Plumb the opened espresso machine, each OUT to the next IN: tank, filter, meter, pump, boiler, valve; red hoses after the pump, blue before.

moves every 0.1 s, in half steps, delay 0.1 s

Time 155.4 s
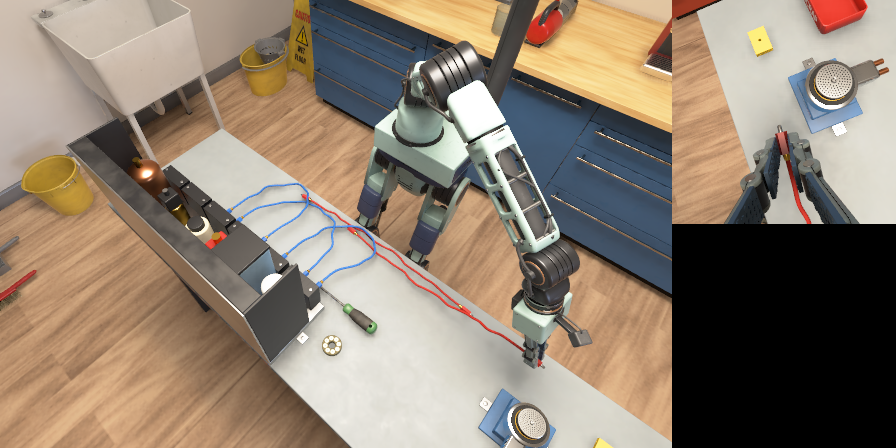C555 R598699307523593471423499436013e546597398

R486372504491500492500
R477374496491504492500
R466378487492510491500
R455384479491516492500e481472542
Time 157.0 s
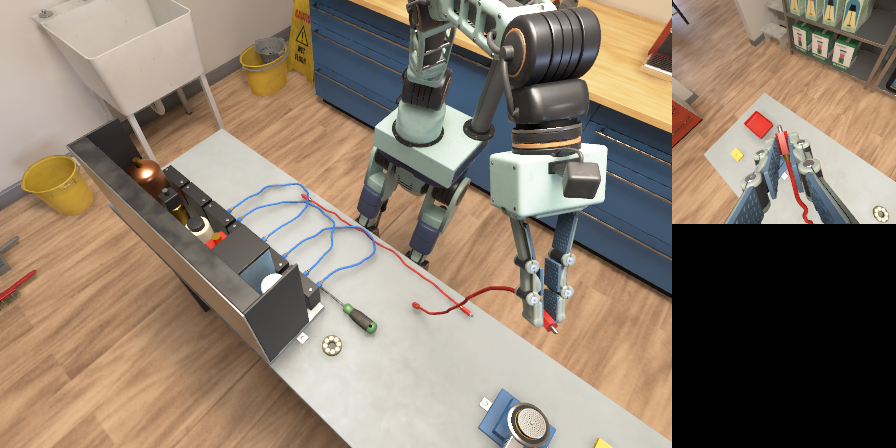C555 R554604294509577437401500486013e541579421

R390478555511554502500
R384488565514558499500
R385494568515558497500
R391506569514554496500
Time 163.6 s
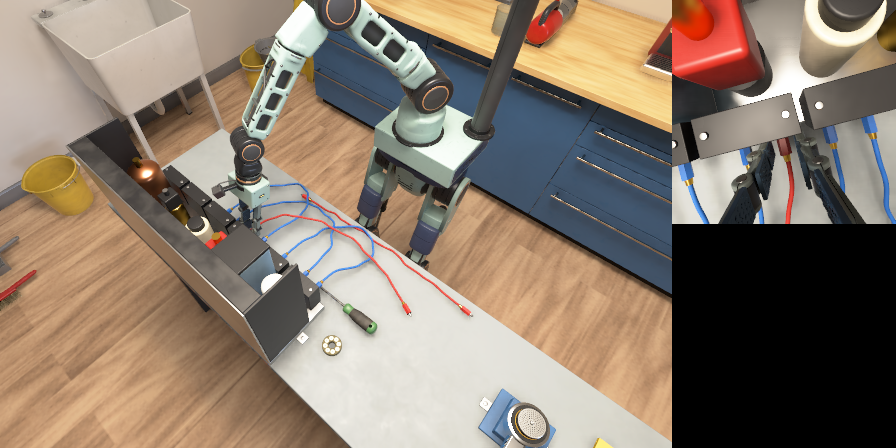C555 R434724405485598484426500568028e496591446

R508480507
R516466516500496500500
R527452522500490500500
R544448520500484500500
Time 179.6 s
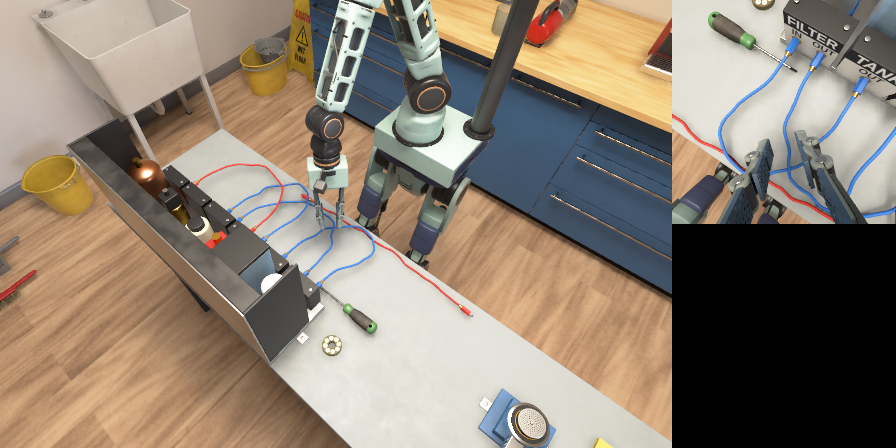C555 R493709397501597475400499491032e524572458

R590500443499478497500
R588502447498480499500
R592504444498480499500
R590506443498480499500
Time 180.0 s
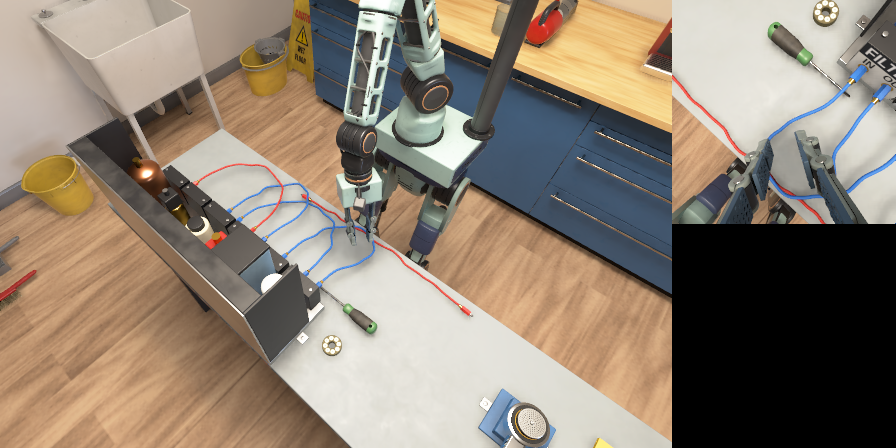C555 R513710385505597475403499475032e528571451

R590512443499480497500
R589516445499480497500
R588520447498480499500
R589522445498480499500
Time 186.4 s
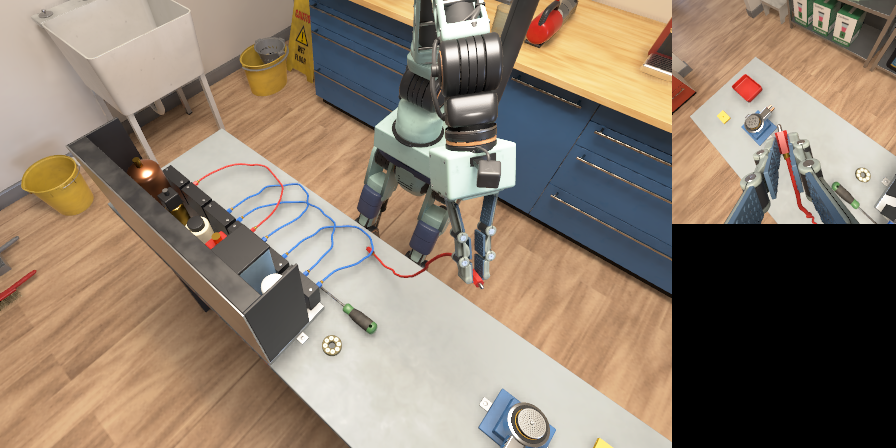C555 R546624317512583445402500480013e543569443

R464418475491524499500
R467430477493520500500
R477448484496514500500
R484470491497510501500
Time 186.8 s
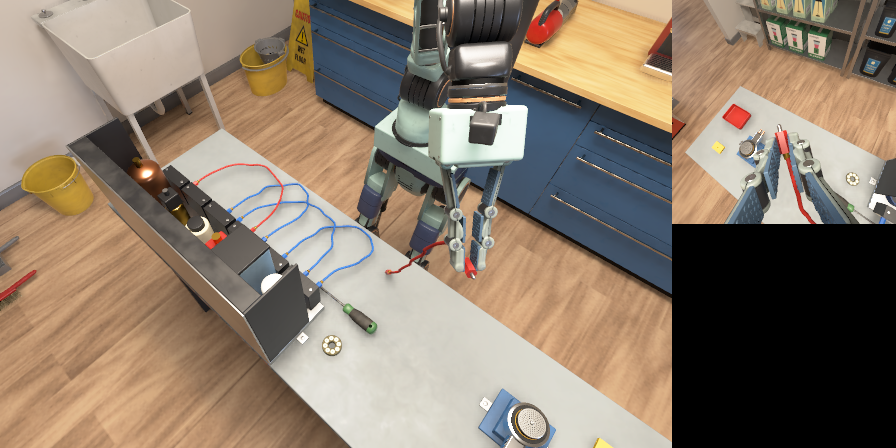C555 R538606312502579439400500497013e543570439

R493486496
hold
hold
hold
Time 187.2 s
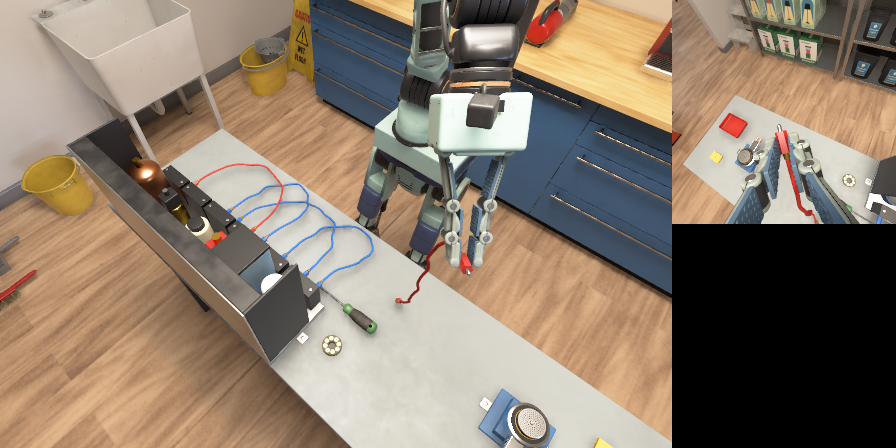C555 R536601310499578438400500502013e543571438

hold
hold
hold
hold
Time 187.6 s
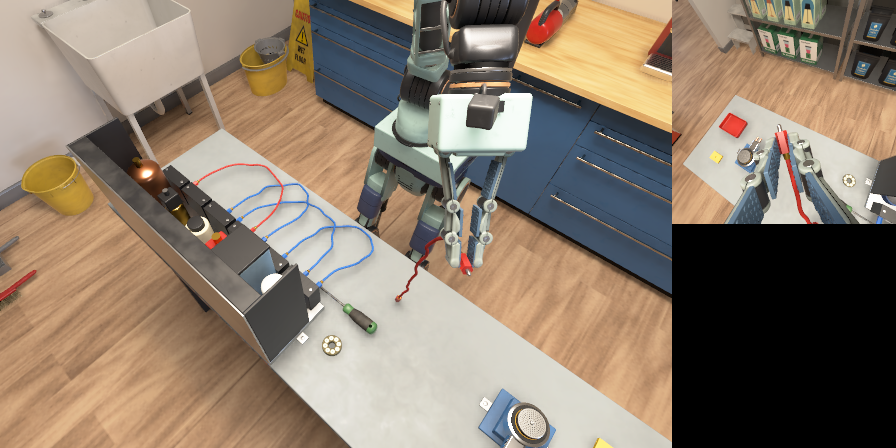C555 R536601310499578438400500501013e543571438

hold
hold
hold
hold
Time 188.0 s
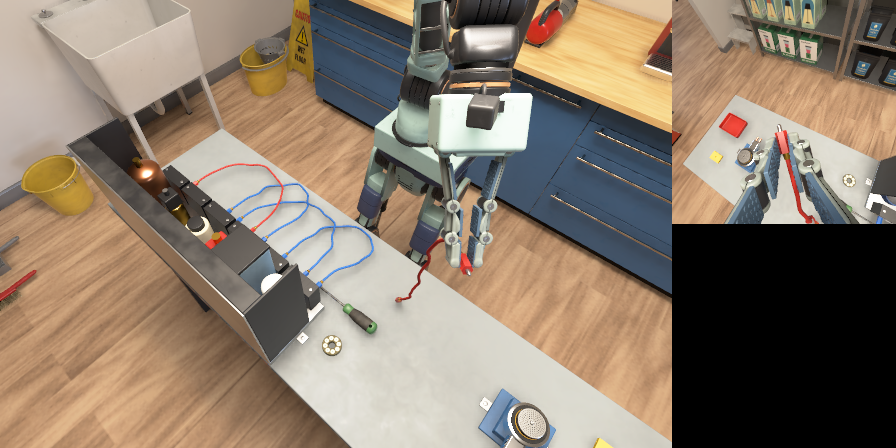C555 R536601310499578438400500501013e543571438

hold
hold
hold
hold
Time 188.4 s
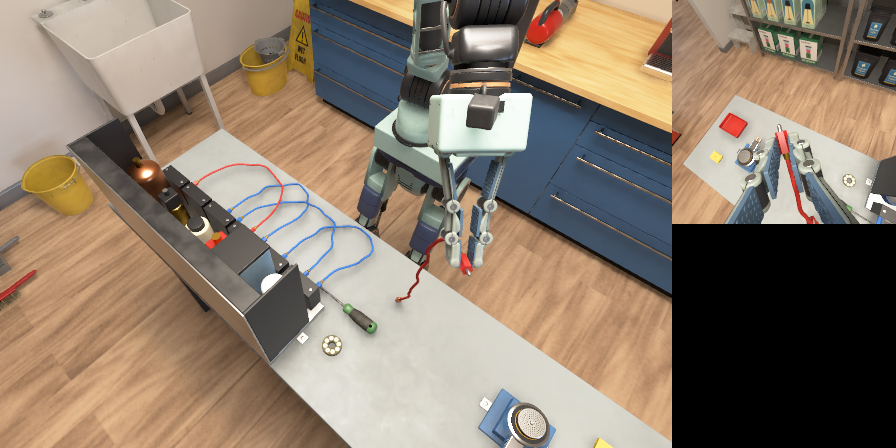C555 R536601310499578438400500501013e543571438

hold
R491500508501506498500
R478498518503512499500
R459498532505524499500
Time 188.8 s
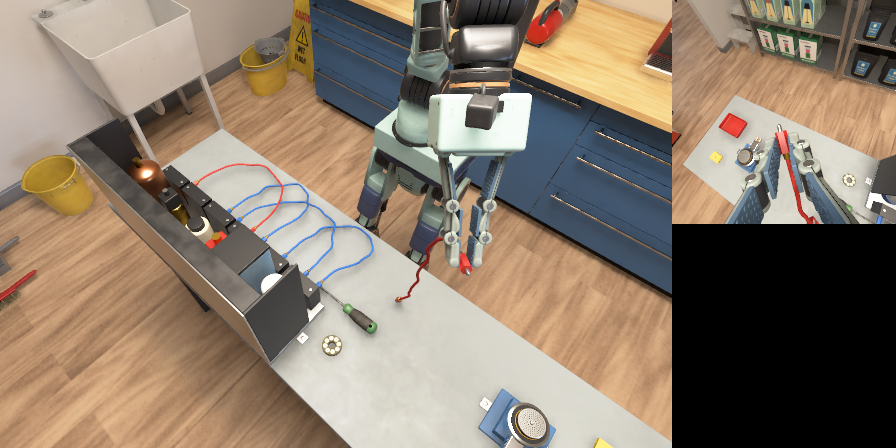C555 R535602311498579438400500503013e543571438

R441498547510536499500
R425498558513544498500
R416498567513548498500
R411498571514552496500
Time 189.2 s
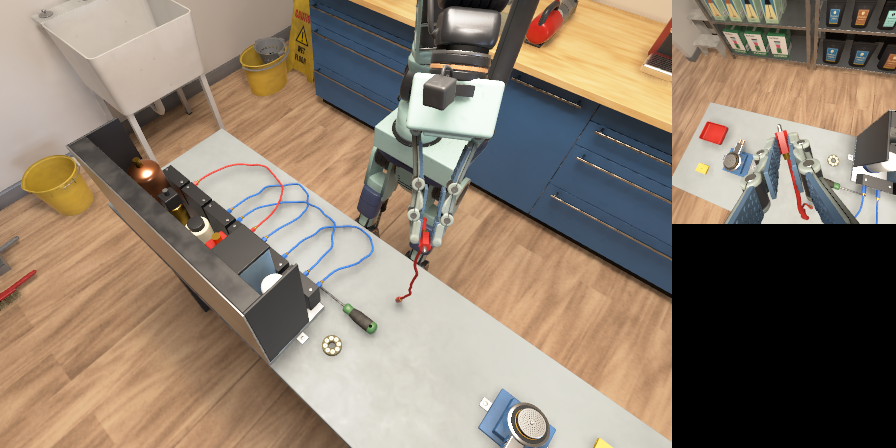C555 R523601320485582445404501527013e545569442

R411498571513552494500
R414498570513550494500
R414500573510546494500
R415504576507538495500
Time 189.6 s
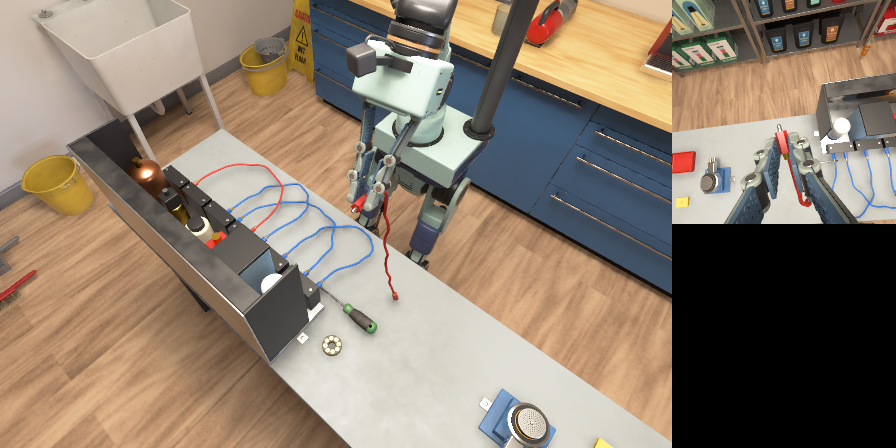C555 R504601336471587461421501561013e544569443

R420506579507530495500
R424506581505522496500
R426510580504518498500
R426510584504516498500
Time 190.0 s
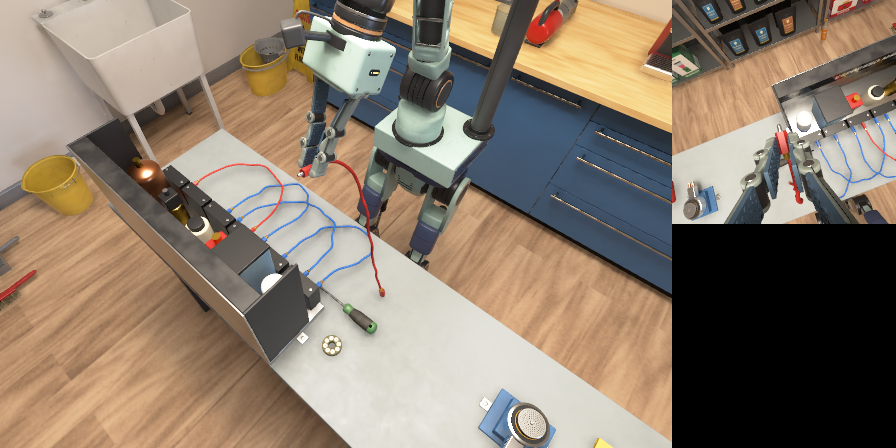C555 R484602355466590473438501579013e544568449

R427510583504514498500
R427510583502514497500
R425512582502514497500
R424512583504514498500
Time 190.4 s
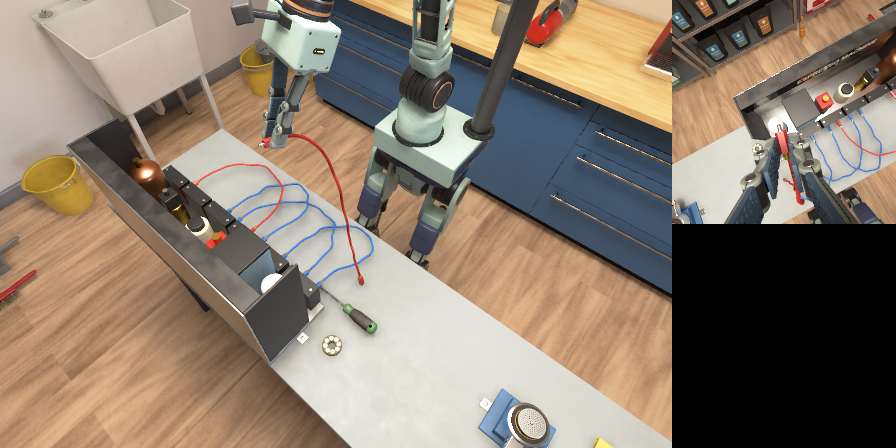C555 R471604370466591478446501584013e544567453

R425512582503516499500
R428520581501514498500
R430530578501512498500
R430540573504510498500
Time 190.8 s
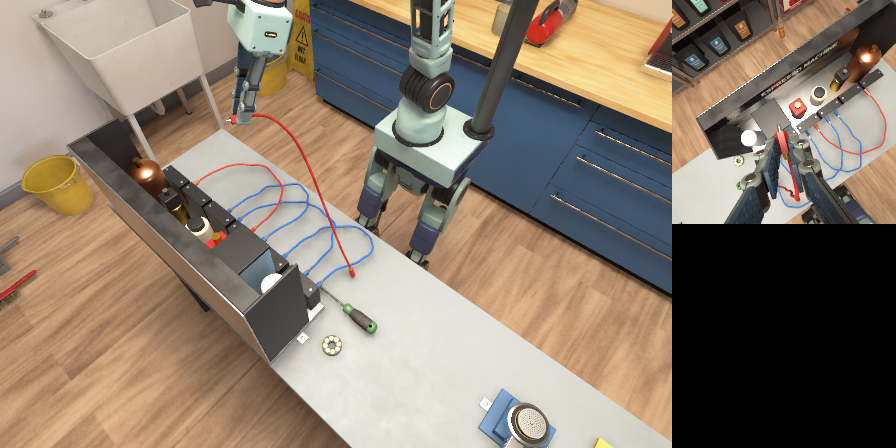C555 R454607388466592482455501589013e543567455

R431550569504510498500
R431556569501510498500
R432556570501508498500
R435556569501506498500
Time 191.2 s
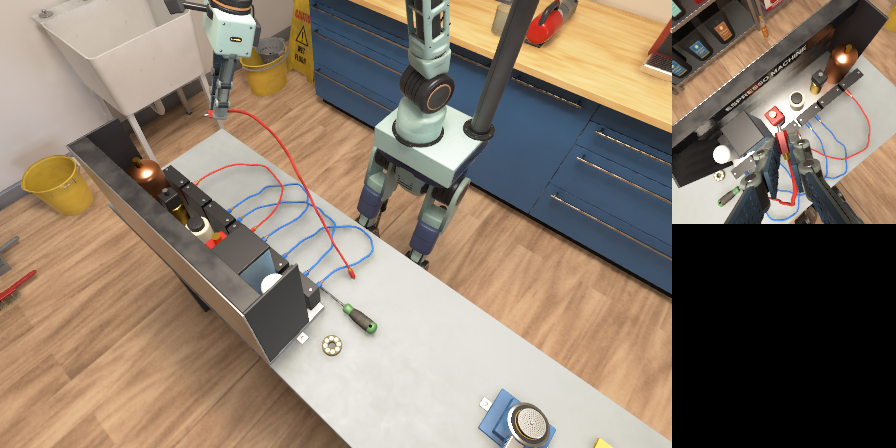C555 R439618404466593486462500593013e538568456

R434558566501508498500
R432558567503508499500e457512507
R433556568503508499500
R436558567500508500500
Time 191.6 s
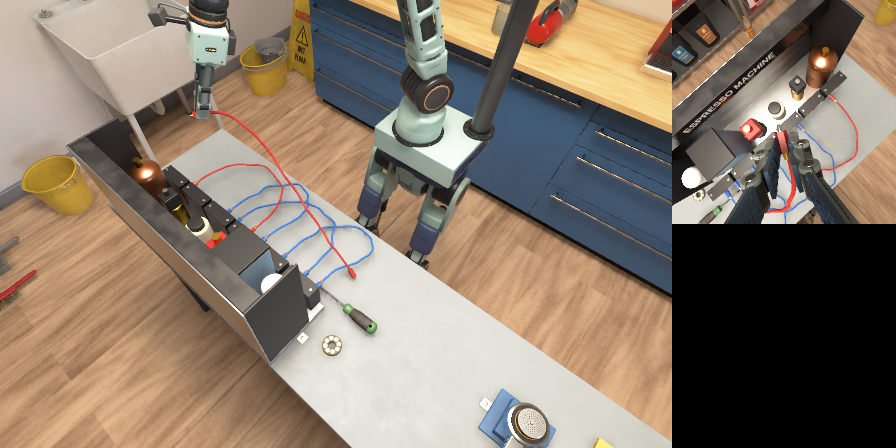C555 R425630418467594489467500594013e530570456

R439562562500506500500
R449568553501504498500
R459580548502500497500
R471592539502496497500
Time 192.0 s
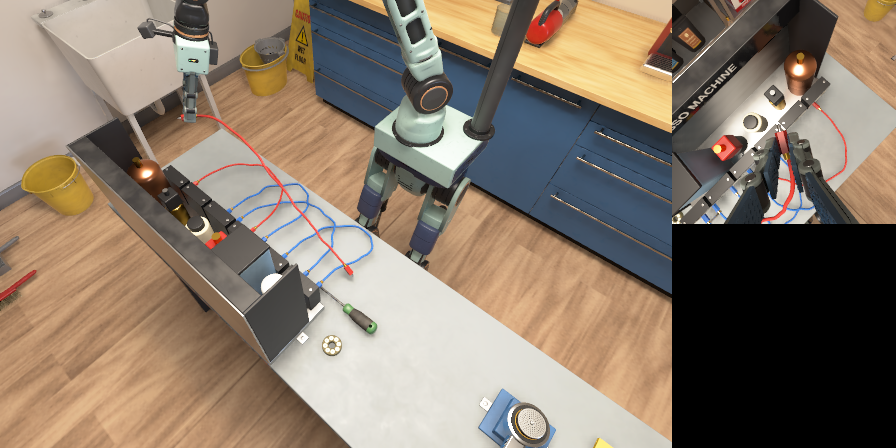C555 R412644432468594490471500596013e519574458

R483600529501492498500
R488604525501490498500
R489608524502490497500
R489608524502490497500
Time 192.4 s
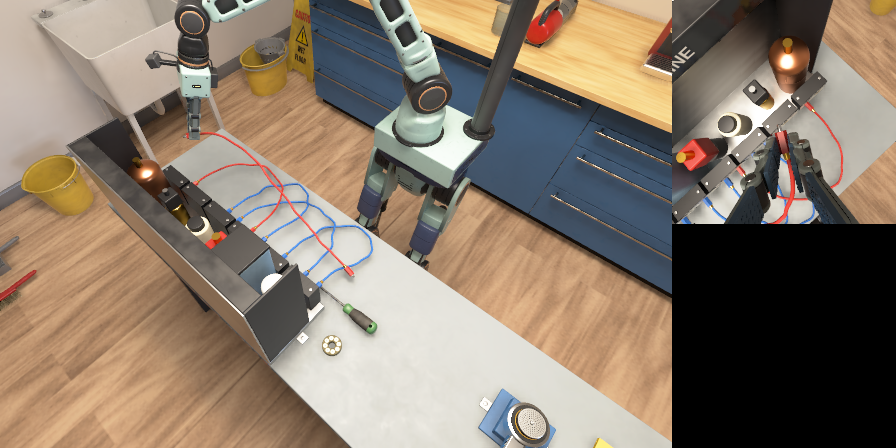C555 R406668440471595490466500594013e509579459

R492606523502490497500
R494600519502488497500
R496598516501486498500
R498594511501482498500
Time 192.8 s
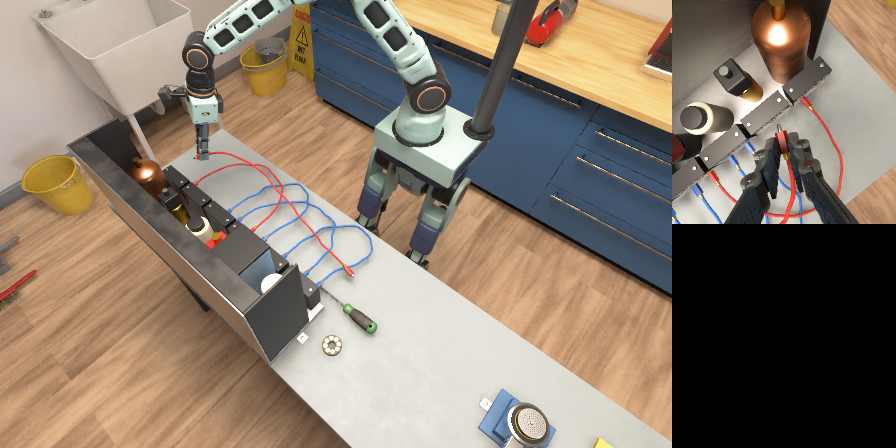C555 R404688444475596489459500591013e501585461

R503586502501478498500
R505576496501474498500
R505572491500474500500
R503568490500474500500
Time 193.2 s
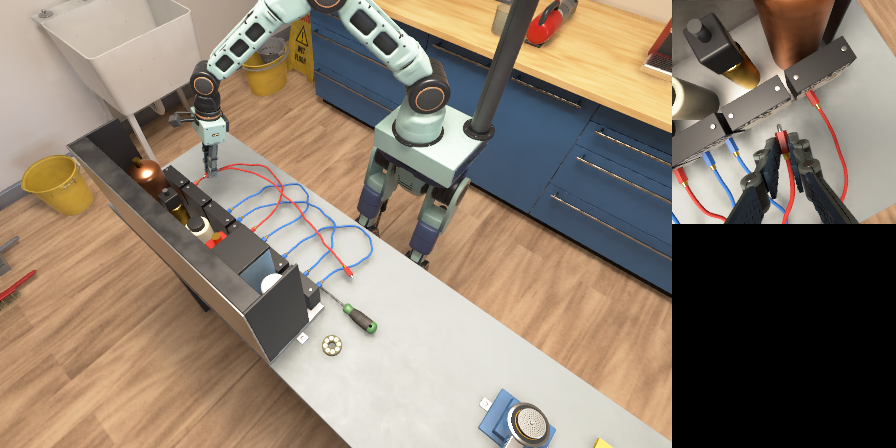C555 R404707444478597486445500583013e493592464

R502560489500476500500
R497546489500480500500
R494534490500484500500
R494522490500488500500
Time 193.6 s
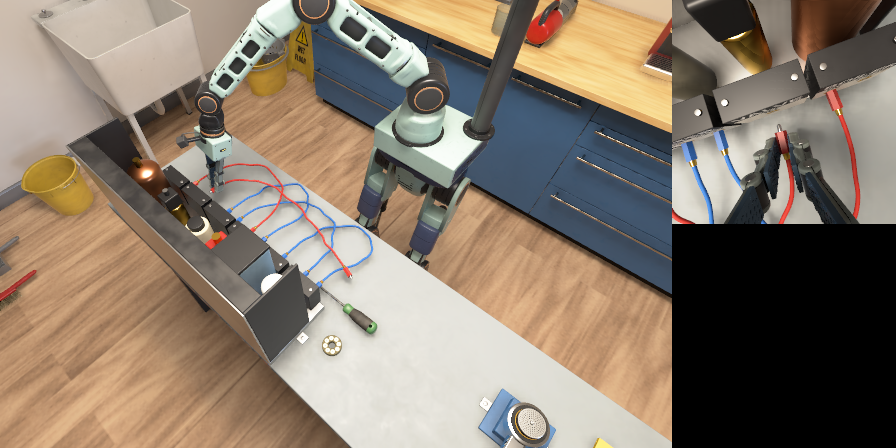C555 R405721442481597483431500572013e486599467

R495514493
R497504498500498500500
hold
hold
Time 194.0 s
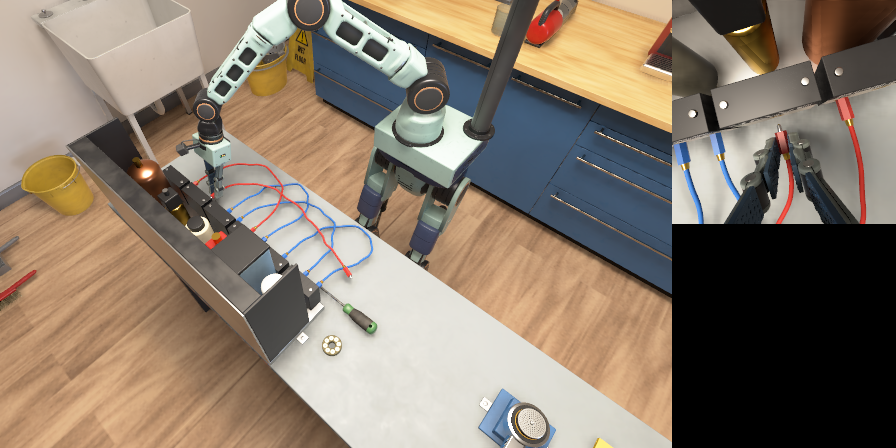C555 R403724441483597482427500568013e484602467

hold
R498500496503498499500
R494500494504496498500
R492500491504498498500
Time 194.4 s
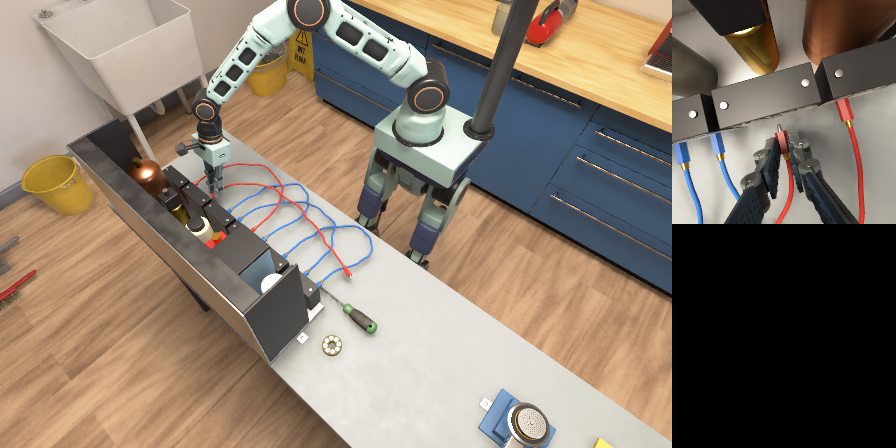C555 R403724440483597482426499568013e483602467

R490498490
R489498487499500502500
R487498486496500502500
R484498484495500504500
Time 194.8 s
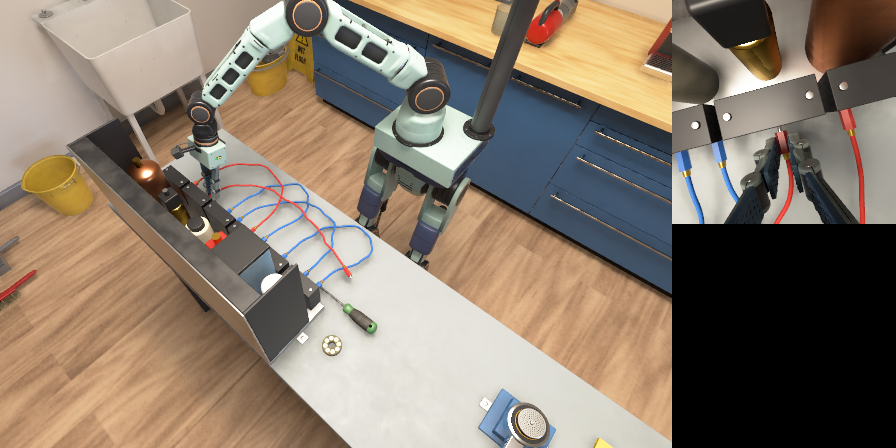C555 R401724439484597483426499567013e482604464

R480496479496500507500
R475492474496500507500
R473492471495500509500
R470490469
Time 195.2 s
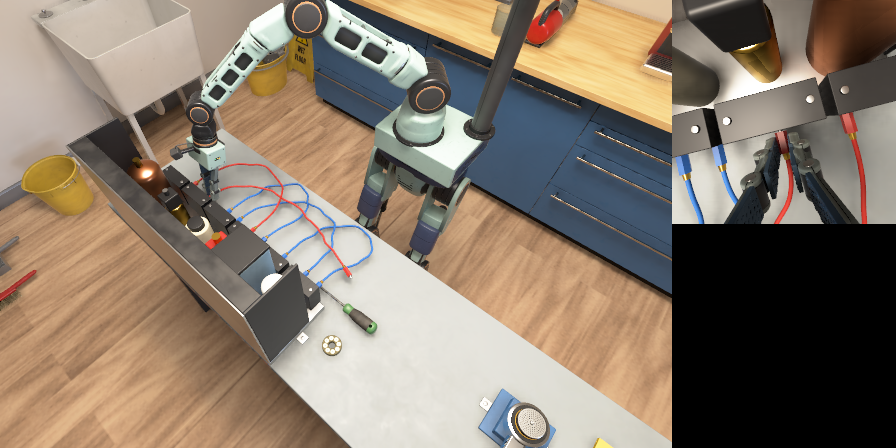C555 R401724438484597483426500567013e481605464

R470490469492500509500
hold
R472490472
R480492479496500507500
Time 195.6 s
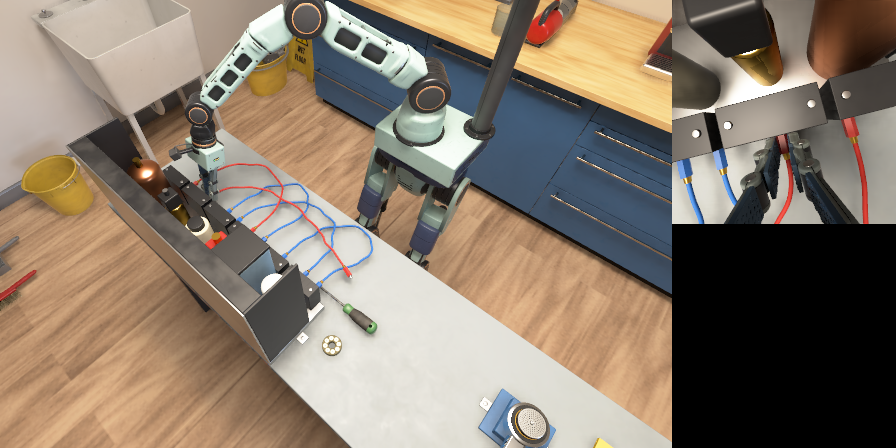C555 R400724437484597482426500567013e481606464

R488494489500500504500
R498496496502500501500
R502498504503500499500
R504498505
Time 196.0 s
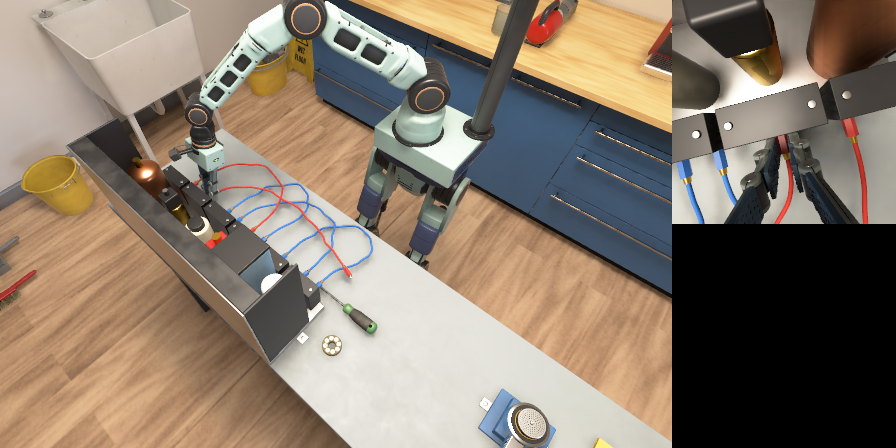C555 R400724437484597484426499568013e481605463

hold
hold
R502500501
R500500500500500500514
R498500499
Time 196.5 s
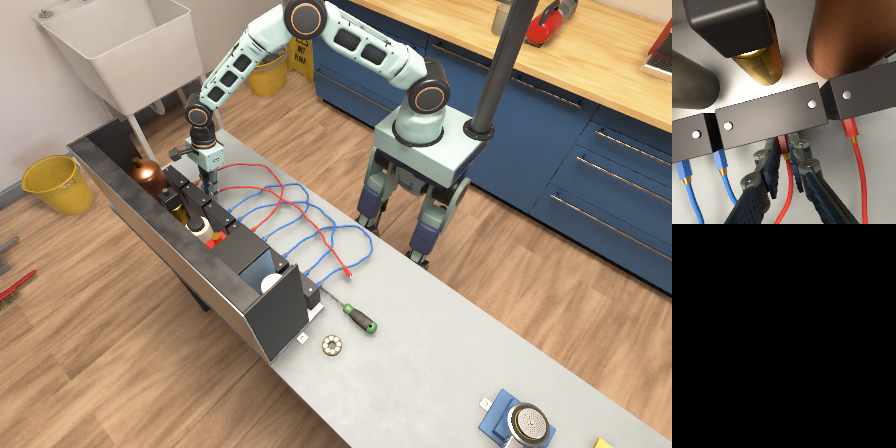C555 R400724437484597484426499567013e481605463

hold
hold
R503498499500500500505
R503492502
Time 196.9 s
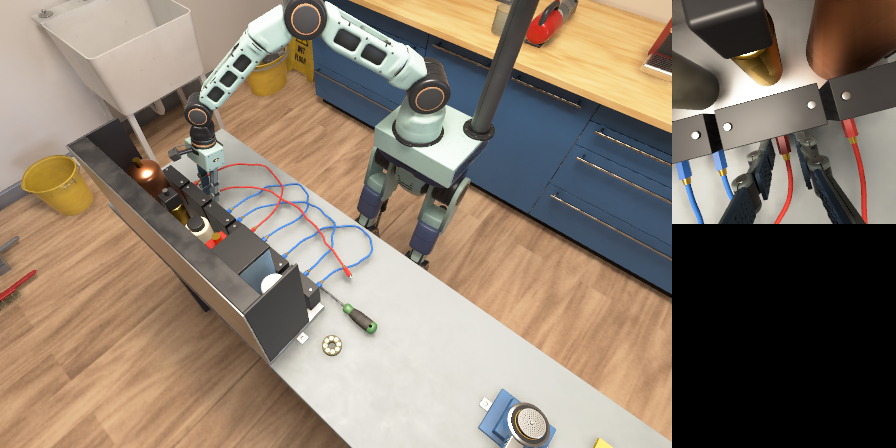C555 R400724437484597484426499567029e481605463

R508482507500498500500
R516466516500494500500
R526450524498490499500
R542446519498484499500
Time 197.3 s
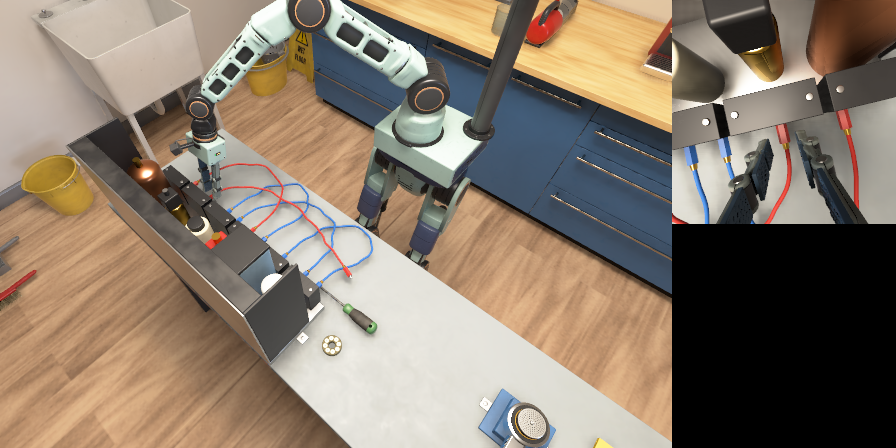C555 R403719439484597483424499565033e484602465

R556452507500476500500
R568466482500472500500
R577482461500470500500
R585494445498470499500
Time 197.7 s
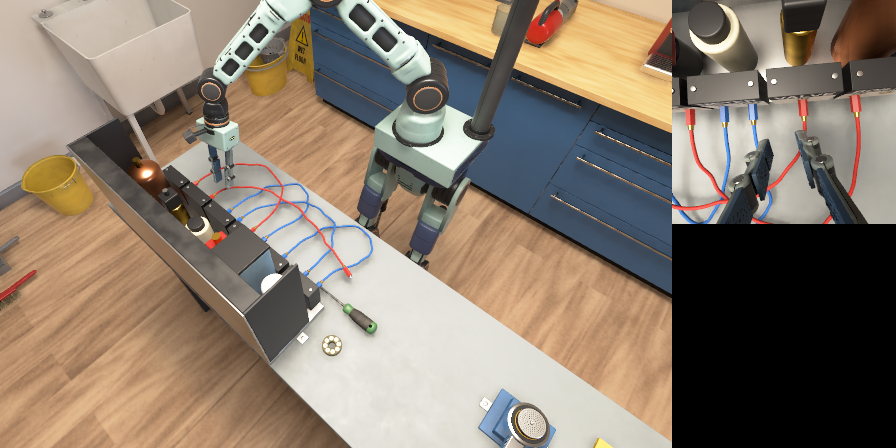C555 R415710439487597480414499551033e493592469

R588498435499470497500
R588500431499470497500
R585500431500470500500
R588500431498470499500
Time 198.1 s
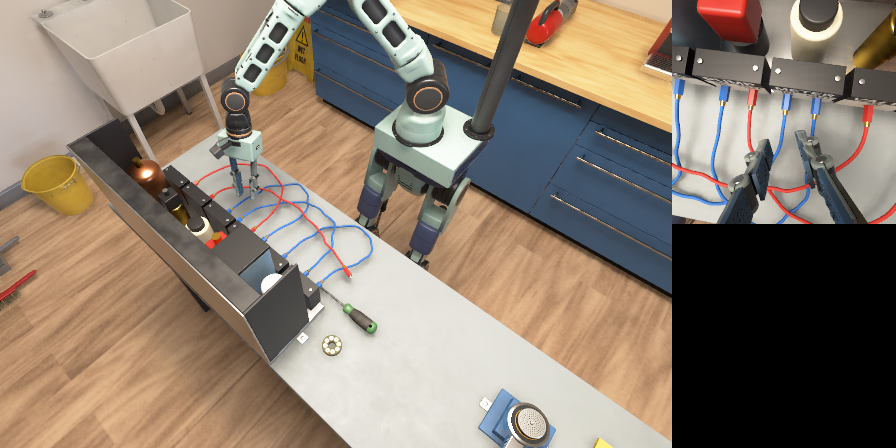C555 R434710425492597478405499530033e500585467

R585500431498470499500
R584500433498470499500
R586500434498470499500
R589500433498470499500
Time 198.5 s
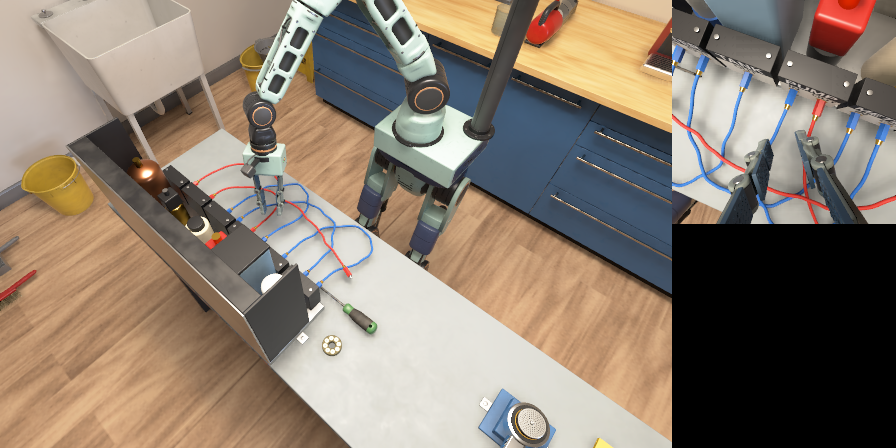C555 R453709410497597476400499508033e506581463

R587500432498470499500
R586500430499468497500
R585500431501470498500
R588502431498470499500
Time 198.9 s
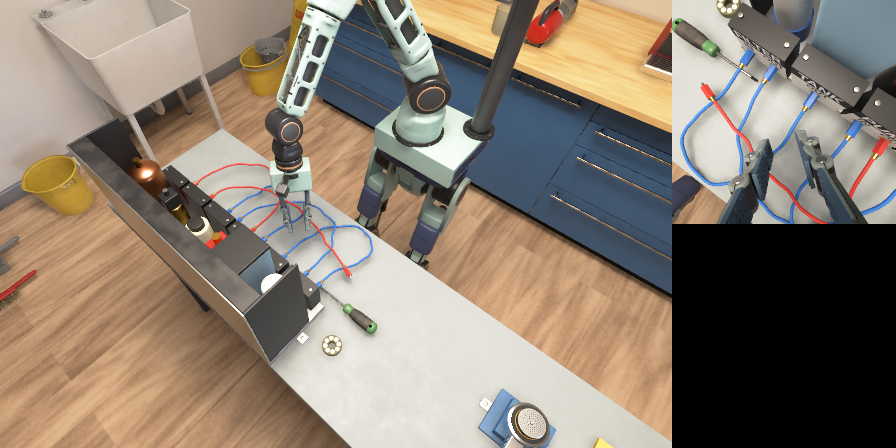C555 R474710393503597476402499483033e511578456

R587502432498470499500
R585506436498470499500
R579510439498472499500
R566516450498476499500
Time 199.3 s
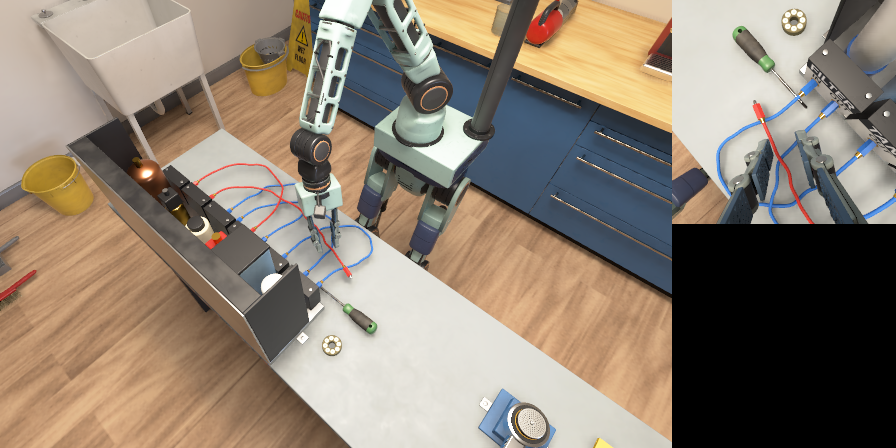C555 R491711381508597476407499464033e513578451

R551520460498480499500
R532518472498488499500
R521512484498492499500
R510506494
